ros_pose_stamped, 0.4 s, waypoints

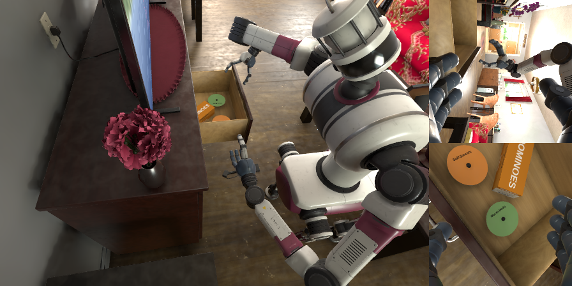R 379 -658 270, 55 19 -82, 78 -46 41, 112, tips 0 -66 144, 23 64 146, 0 64 147, -23 64 147. L 489 -126 327, 5 -100 1, 1 1 100, 90, tips 0 54 145, 23 -54 147, 0 -53 147, -23 -53 147. Camera 711 401 1117, -13 -57 -81, -99 15 5
right_pose: {position: {x: 0.3785, y: -0.6578, z: 0.2697}, orientation: {x: 0.803, y: 0.513, z: 0.296, w: 0.069}}
right_gripper: {position: 0.1121}
right_thumb: {thumb_x: 0.0000, thumb_y: -0.0658, thumb_z: 0.1445}
right_index: {index_x: 0.0230, index_y: 0.0638, index_z: 0.1463}
right_middle: {middle_x: 0.0000, middle_y: 0.0640, middle_z: 0.1470}
right_ring: {ring_x: -0.0230, ring_y: 0.0638, ring_z: 0.1471}
left_pose: {position: {x: 0.4892, y: -0.1264, z: 0.3271}, orientation: {x: 0.703, y: 0.021, z: 0.016, w: 0.710}}
left_gripper: {position: 0.0898}
left_thumb: {thumb_x: 0.0000, thumb_y: 0.0544, thumb_z: 0.1452}
left_index: {index_x: 0.0230, index_y: -0.0535, index_z: 0.1467}
left_middle: {middle_x: 0.0000, middle_y: -0.0531, middle_z: 0.1468}
left_ring: {ring_x: -0.0230, ring_y: -0.0531, ring_z: 0.1468}

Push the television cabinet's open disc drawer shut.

right_pose: {position: {x: 0.2700, y: -0.6448, z: 0.2179}, orientation: {x: 0.734, y: 0.581, z: 0.339, w: 0.095}}
right_gripper: {position: 0.1124}
right_thumb: {thumb_x: 0.0000, thumb_y: -0.0663, thumb_z: 0.1446}
right_index: {index_x: 0.0230, index_y: 0.0645, index_z: 0.1469}
right_middle: {middle_x: 0.0000, middle_y: 0.0644, middle_z: 0.1469}
right_ring: {ring_x: -0.0230, ring_y: 0.0641, ring_z: 0.1470}
left_pose: {position: {x: 0.4891, y: -0.1264, z: 0.3272}, orientation: {x: 0.703, y: 0.021, z: 0.016, w: 0.710}}
left_gripper: {position: 0.0899}
left_thumb: {thumb_x: 0.0000, thumb_y: 0.0553, thumb_z: 0.1451}
left_index: {index_x: 0.0230, index_y: -0.0535, index_z: 0.1468}
left_middle: {middle_x: 0.0000, middle_y: -0.0536, middle_z: 0.1468}
left_ring: {ring_x: -0.0230, ring_y: -0.0536, ring_z: 0.1467}
